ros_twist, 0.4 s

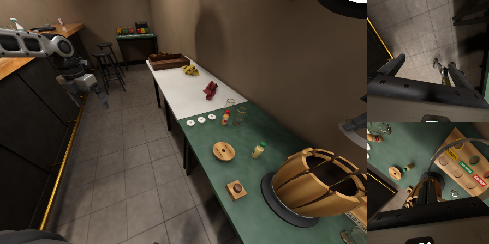R 467 -462 272, 3 26 -96, -12 -96 -26, 2. L 472 449 253, 0 0 -100, 0 -100 0, 110. Base. Camera 122 13 548, 72 12 -69, 16 -99 0

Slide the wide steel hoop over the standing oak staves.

right_twist: {linear: {x: 0.002, y: 0.001, z: 0.000}, angular: {x: 0.00, y: 0.00, z: 0.00}}
right_gripper: {position: 0.000}
left_twist: {linear: {x: 0.000, y: 0.000, z: 0.000}, angular: {x: 0.00, y: 0.00, z: 0.00}}
left_gripper: {position: 0.110}
cmd_vel: {linear: {x: 0.000, y: 0.000}, angular: {z: -0.251}}
